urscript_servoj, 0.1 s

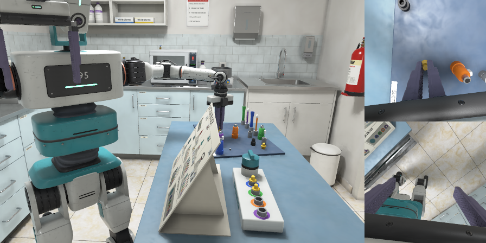R joints 125 34 -77 99 -53 115 -103, 345 -140 405, 0 0 -100, 0 -100 0, 128. L joints 97 128 -99 95 -94 87 -44, 122 673 69, 0 0 -100, 21 98 0, 11. Torso joints 395. Base. Camera 1002 -264 495, -75 59 -30, 62 79 1
servoj([2.1779, 0.5872, -1.3383, 1.7192, -0.9288, 2.0056, -1.8010]) # right
rq_move(0) # right
servoj([1.6902, 2.2275, -1.7276, 1.6653, -1.6473, 1.5168, -0.7665]) # left
rq_move(234) # left
set_torso([0.395])
set_base([0.000, 0.000, 0.0000])

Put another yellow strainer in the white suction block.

servoj([2.1770, 0.5872, -1.3387, 1.7182, -0.9297, 2.0055, -1.8023]) # right
servoj([1.6850, 2.2038, -1.7145, 1.6629, -1.6414, 1.5267, -0.7467]) # left
rq_move(255) # left
set_base([0.000, 0.000, 0.0001])
